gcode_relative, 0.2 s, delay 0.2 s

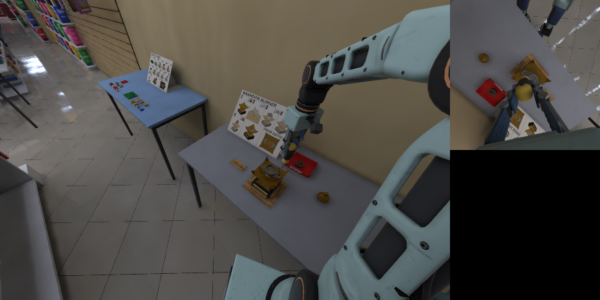R 481 71 310, -1 0 -100, -63 78 0, 30. Base. Camera -5 162 749, 66 23 -72, 34 -94 0

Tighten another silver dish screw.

G91 G1 X0.4 Y-0.3 Z0.0 A-0.1 B-0.2 C-25.7 S21.3
